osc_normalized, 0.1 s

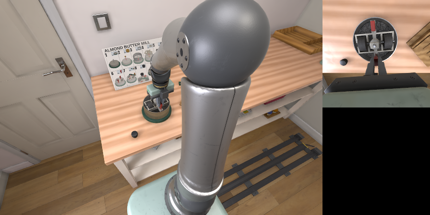R 419 -56 112, 0 1 -100, 8 -100 -1, 9. Camera 3 120 628, 58 -25 -77, -40 -92 0

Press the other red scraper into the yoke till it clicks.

[0.000, 0.000, -0.031, 0.000, 0.000, 0.000, 0.99]
